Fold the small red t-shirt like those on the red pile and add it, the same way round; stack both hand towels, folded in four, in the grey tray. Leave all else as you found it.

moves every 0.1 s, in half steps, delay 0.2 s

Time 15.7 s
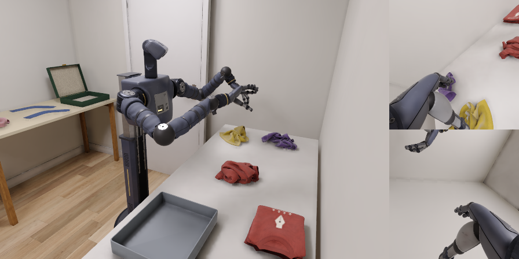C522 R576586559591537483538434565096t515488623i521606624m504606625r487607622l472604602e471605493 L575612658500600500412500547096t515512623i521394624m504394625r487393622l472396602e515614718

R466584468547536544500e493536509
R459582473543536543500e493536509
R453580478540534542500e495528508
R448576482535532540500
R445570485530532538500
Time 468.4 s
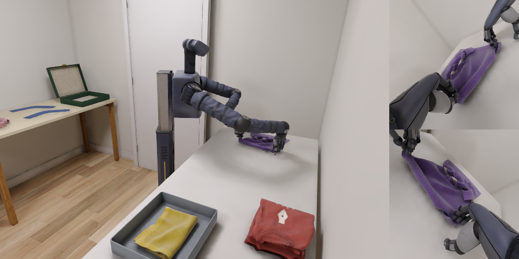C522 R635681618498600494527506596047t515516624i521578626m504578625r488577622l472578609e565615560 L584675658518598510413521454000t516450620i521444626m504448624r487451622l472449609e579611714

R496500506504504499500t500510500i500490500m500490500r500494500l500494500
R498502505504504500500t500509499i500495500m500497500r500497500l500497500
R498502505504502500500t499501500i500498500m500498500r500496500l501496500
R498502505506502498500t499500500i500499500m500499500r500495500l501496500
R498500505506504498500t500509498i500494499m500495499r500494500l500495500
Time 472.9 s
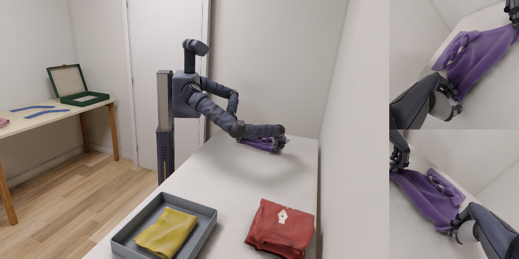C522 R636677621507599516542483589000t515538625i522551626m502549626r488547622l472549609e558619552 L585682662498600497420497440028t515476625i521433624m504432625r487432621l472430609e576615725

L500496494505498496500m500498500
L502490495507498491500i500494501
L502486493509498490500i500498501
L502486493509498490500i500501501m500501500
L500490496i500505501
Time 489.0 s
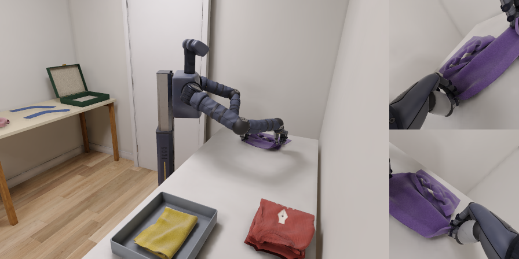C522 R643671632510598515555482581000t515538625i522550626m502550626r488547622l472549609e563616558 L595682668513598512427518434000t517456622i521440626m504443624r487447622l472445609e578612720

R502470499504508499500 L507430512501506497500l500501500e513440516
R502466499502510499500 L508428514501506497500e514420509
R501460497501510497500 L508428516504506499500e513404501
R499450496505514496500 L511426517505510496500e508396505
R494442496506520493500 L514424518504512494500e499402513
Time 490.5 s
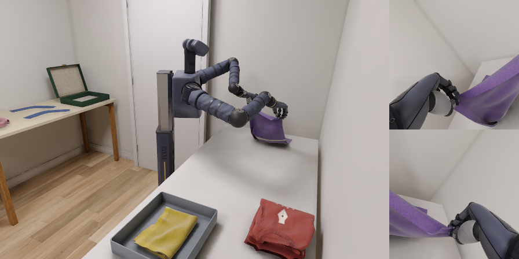C522 R637620626533593517582463543000t514538625i522550626m502550626r488547622l472549609e556599541 L608621681533593515415536462000t517456621i521440626m504444624r487447622l472446609e572555739

R479428489503516492500 L510428505503512492500e470466529
R476428488503518492500 L510428503503512490500e468464528
R474428489502518493500 L509428501501514491500
R474428489502516493500 L509426501502514493500
R473426491502516493500 L509424501503512492500
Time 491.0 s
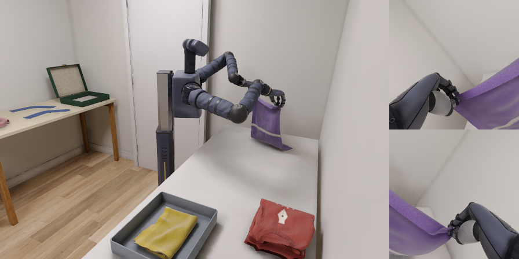C522 R630599622543590513585455527000t514538625i522550626m502550626r488547622l472549609e555592539 L611599681543590512414544474000t518456621i521440626m504444624r487447622l472446609e563545746

R473424491503516492500 L508424499503512492500e467474521
R473422491502516493500 L507422497502514493500e471482524
R472418489500516494500 L505418496501516491500e475492529
R471416492500516494500 L503418497501516491500e474492527
R469416493502516493500 L504416499502516493500e472488522
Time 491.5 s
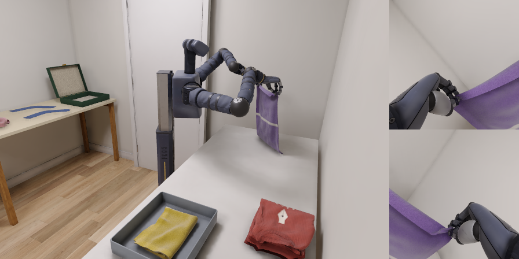C522 R624580619549586508585450515000t514538625i522550625m502550626r488547622l472549609e557583540 L613580681549587509415550485000t518456621i521440626m504444624r487447622l472446609e556541753

R469414493500516494500 L505414496500516494500e471486520
R469412491500516494500 L503412492499516492500e473486515
R469410491500516494500 L502410493499516492500e476488511
R469416493500514494500 L500416494502514493500i499520492r500501500e479488508
R480446497500510496500t506534484 L500448496500510496500
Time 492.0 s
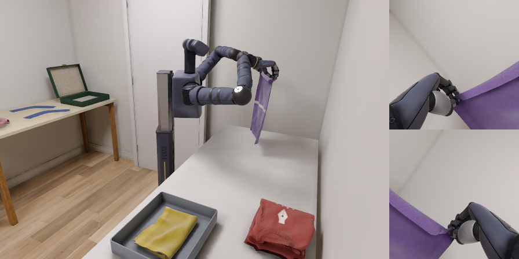C522 R615554616556583501583444501000t513539625i521549625m502550626r488547622l472549609e559569545 L614554679556583500417556499000t518456621i521439626m504444624r487447622l472446609e548537757

R493482498 L499482498
Rm503489495
Rt506534484
hold
hold
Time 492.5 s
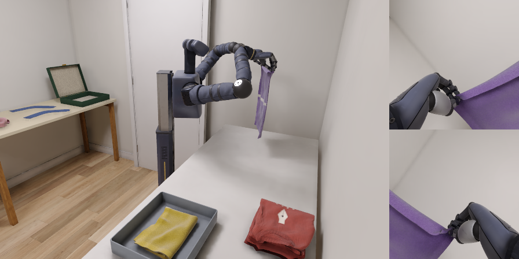C522 R613549616557582499582443498000t514540625i522549625m507551627r488547622l472549609e559565547 L615550678557582499418557502000t519456621i523440626m504445624r487448622l472446609e547536758

hold
L499500503
hold
hold
hold
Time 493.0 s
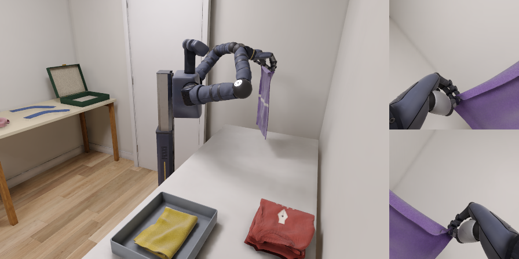C522 R613550616557582499582443498000t514540625i522549625m508551627r488547622l472549609e559565547 L614550679557582499418557502000t519456621i523440626m504445624r487448622l472446609e547536758

hold
hold
hold
hold
hold
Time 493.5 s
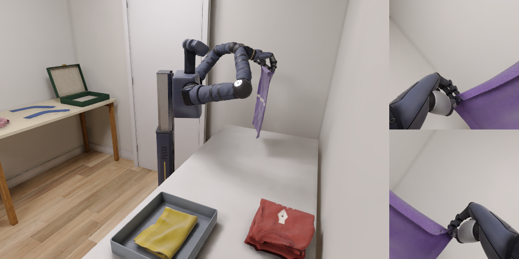C522 R613550616557582499582443498000t514540625i522549625m508551627r488547622l472549609e559565547 L614550679557582499418557502000t519456621i523440626m504445624r487448622l472446609e547536758

hold
hold
hold
hold
hold
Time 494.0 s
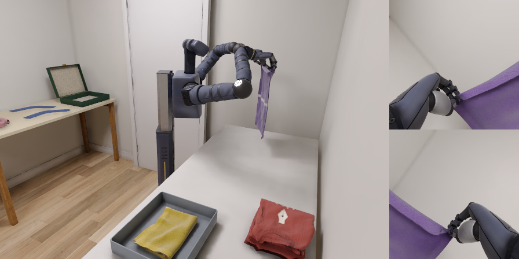C522 R613550616557582499582443498000t514540625i522549625m508551627r488547622l472549609e559565547 L614550679557582499418557502000t519456621i523440626m504445624r487448622l472446609e547536758

hold
hold
hold
hold
hold
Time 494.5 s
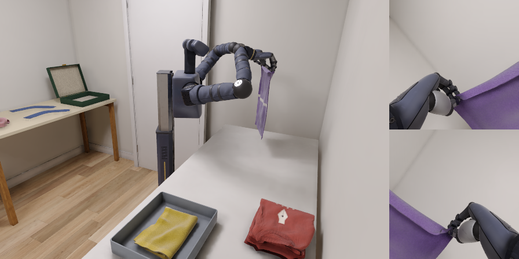C522 R613550616557582499582443498000t514540625i522549625m508551627r488547622l472549609e559565547 L614550679557582499418557502000t519456621i523440626m504445624r487448622l472446609e547536758

hold
hold
hold
hold
hold
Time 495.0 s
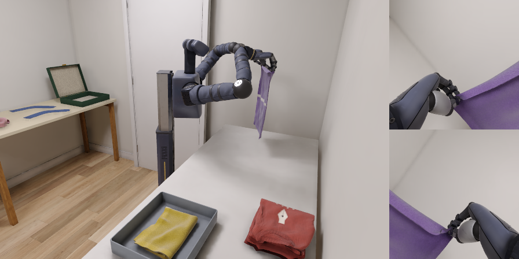C522 R613550616557582499582443498000t514540625i522549625m508551627r488547622l472549609e559565547 L614550679557582499418557502000t519456621i523440626m504445624r487448622l472446609e547536758

hold
hold
hold
hold
hold
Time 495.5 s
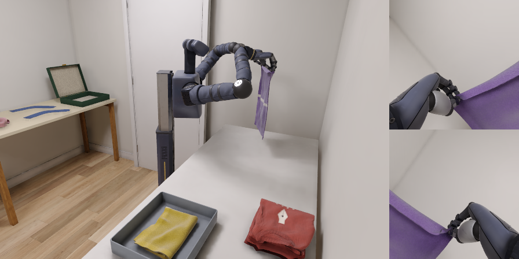C522 R613550616557582499582443498000t514540625i522549625m508551627r488547622l472549609e559565547 L614550679557582499418557502000t519456621i523440626m504445624r487448622l472446609e547536758

hold
hold
hold
hold
hold
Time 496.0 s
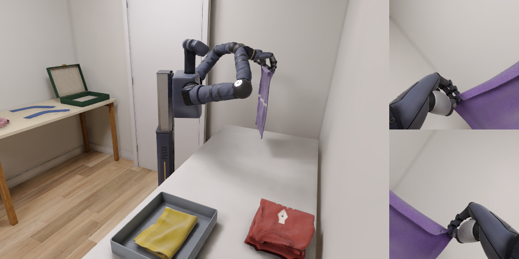C522 R613550616557582499582443498000t514540625i522549625m508551627r488547622l472549609e559565547 L614550679557582499418557502000t519456621i523440626m504445624r487448622l472446609e547536758

hold
hold
hold
hold
hold
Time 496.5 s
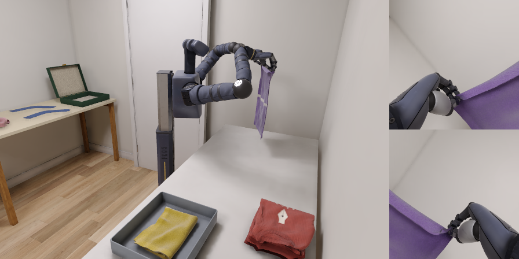C522 R613550616557582499582443498000t514540625i522549625m508551627r488547622l472549609e559565547 L614550679557582499418557502000t519456621i523440626m504445624r487448622l472446609e547536758

hold
hold
hold
hold
hold
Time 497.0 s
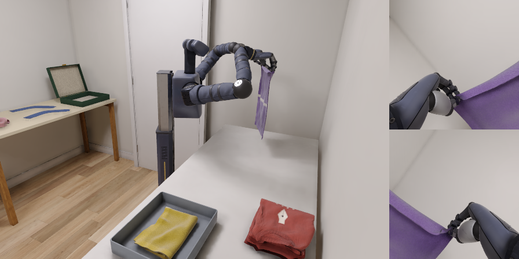C522 R613550616557582499582443498000t514540625i522549625m508551627r488547622l472549609e559565547 L614550679557582499418557502000t519456621i523440626m504445624r487448622l472446609e547536758

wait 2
B500500496
B500500487
B500500476
R499500496 L500498496 B500500466
R498500494 L500498494 B500500457
